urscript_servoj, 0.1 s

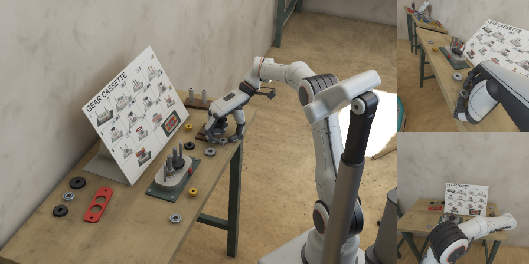R joints 17 27 90 15 100 -132, 581 16 2, -20 23 -95, 29 94 16, 19, tips 24 38 154, 24 96 156, 9 62 105, -14 57 94, -30 56 85. Torso joints 325. Base. Camera -624 947 1246, 65 -44 -62, -57 -82 -1
servoj([0.3036, 0.4646, 1.5718, 0.2703, 1.7512, -2.2966])
rq_move(219)
set_thumb([0.024, 0.038, 0.154])
set_index([0.024, 0.096, 0.156])
set_middle([0.009, 0.062, 0.105])
set_ring([-0.014, 0.057, 0.094])
set_little([-0.030, 0.056, 0.085])
set_torso([0.325])
set_base([0.000, 0.000, 0.0000])

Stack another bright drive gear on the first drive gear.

servoj([0.3044, 0.4663, 1.5737, 0.2727, 1.7509, -2.3004])
rq_move(231)
set_thumb([0.024, 0.042, 0.154])
set_index([0.025, 0.091, 0.156])
set_ring([-0.014, 0.057, 0.093])
set_little([-0.030, 0.056, 0.084])
set_base([0.000, 0.000, 0.0001])
